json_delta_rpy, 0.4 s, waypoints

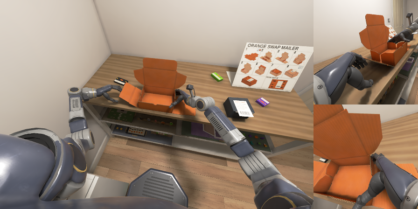R 583 17 51, -4 81 -59, 98 -8 -18, 96, tips 18 -37 106, 21 130 107, 3 130 108, -13 131 104, -30 124 85. L 536 361 52, 13 -64 -75, -79 39 -47, 50, tips 15 -14 125, 21 -79 125, 4 -79 125, -12 -80 122, -28 -82 109. Base. Head 12 53. Camera 104 15 615, 59 12 -80, 20 -98 0

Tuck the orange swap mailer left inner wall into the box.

{"right": {"position": {"x": -0.3, "y": 1.5, "z": -11.1}, "rotation": {"roll": -0.4, "pitch": -1.8, "yaw": 0.1}, "thumb": {"thumb_x": -17.2, "thumb_y": 6.8, "thumb_z": 3.7}, "index": {"index_x": -0.5, "index_y": -4.0, "index_z": 2.8}, "middle": {"middle_x": 0.0, "middle_y": -0.3, "middle_z": 0.0}, "ring": {"ring_x": 0.5, "ring_y": 0.6, "ring_z": -0.3}, "little": {"little_x": 0.0, "little_y": 0.6, "little_z": -1.0}}, "left": {"position": {"x": 12.8, "y": -51.7, "z": 45.6}, "rotation": {"roll": 6.2, "pitch": -12.1, "yaw": -17.1}, "thumb": {"thumb_x": 0.1, "thumb_y": -0.1, "thumb_z": 0.0}, "index": {"index_x": 0.0, "index_y": -0.4, "index_z": 0.2}, "middle": {"middle_x": 0.0, "middle_y": -0.1, "middle_z": 0.1}, "ring": {"ring_x": 0.1, "ring_y": 0.7, "ring_z": 0.1}, "little": {"little_x": 0.1, "little_y": 0.0, "little_z": 0.0}}}
